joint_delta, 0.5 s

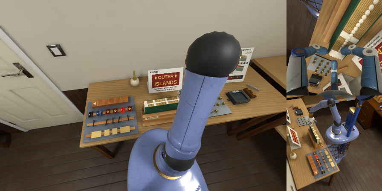R joints 6 17 -32 121 13 45 -45, 362 -211 1000, -1 1 -100, 100 -2 -1, 36, tips 0 -27 133, 22 13 132, -23 13 133. Torso joints 582. Base. Head -10 54. Camera 12 138 1597, 58 -10 -81, -18 -98 0

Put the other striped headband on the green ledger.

R472460493498467534544527t500488509i516509510m488507509 B500500500
